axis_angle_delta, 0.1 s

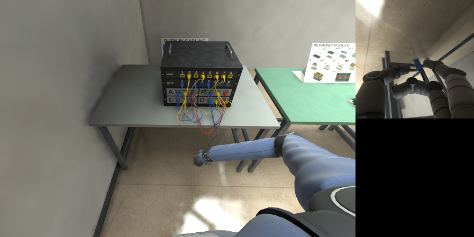R 700 -409 461, 47 -50 -73, 88 29 37, 2, tips 0 -22 169, 15 30 178, -15 -25 119. Base. Head -14 46. Camera 134 -26 1571, 67 -16 -72, -24 -97 0

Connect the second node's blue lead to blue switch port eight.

position: 0.0 0.0 0.0; gripper: 0.0; thumb: 0.0 1.4 -0.1; index: 0.0 -1.2 0.0; middle: 0.0 0.0 0.0
base: 0.0 0.0 0.0
head: 0.1 0.0
